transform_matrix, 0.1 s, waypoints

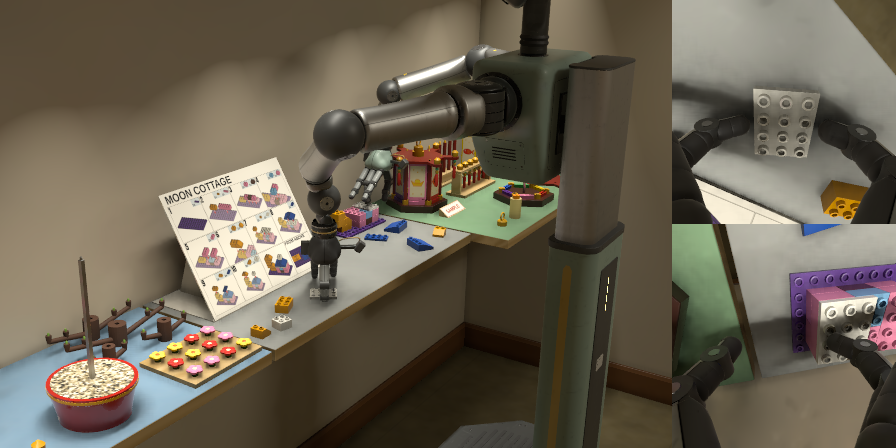R 590 -202 842, 1 15 -99, 2 99 15, 71, tips 0 -46 145, 23 103 129, 0 43 142, -23 100 131. L 373 369 785, 0 -1 -100, -59 81 -1, 53, tips 0 36 132, 23 -101 131, 0 -34 134, -23 -98 133. Base. Camera -742 1927 1603, 54 -78 -32, -82 -57 0
right matrix: -1.000 0.020 0.011 0.590 0.021 0.988 0.151 -0.202 -0.008 0.151 -0.989 0.842; gripper: 0.071; thumb: 0.000 -0.046 0.145; index: 0.023 0.103 0.129; middle: 0.000 0.043 0.142; ring: -0.023 0.100 0.131
left matrix: -0.810 -0.587 0.003 0.373 -0.587 0.810 -0.008 0.369 0.002 -0.008 -1.000 0.785; gripper: 0.053; thumb: 0.000 0.036 0.132; index: 0.023 -0.101 0.131; middle: 0.000 -0.034 0.134; ring: -0.023 -0.098 0.133
base: 0.000 0.000 0.000

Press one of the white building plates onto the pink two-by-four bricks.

right matrix: -0.999 0.032 -0.002 0.590 0.032 0.994 0.101 -0.204 0.005 0.101 -0.995 0.840; gripper: 0.073; thumb: 0.000 -0.045 0.145; index: 0.023 0.102 0.130; middle: 0.000 0.046 0.149; ring: -0.023 0.103 0.129
left matrix: -0.809 -0.587 0.000 0.376 -0.587 0.809 -0.008 0.369 0.004 -0.007 -1.000 0.784; thumb: 0.000 0.037 0.132; index: 0.023 -0.103 0.130; middle: 0.000 -0.035 0.134; ring: -0.023 -0.102 0.129
base: 0.000 0.000 0.001
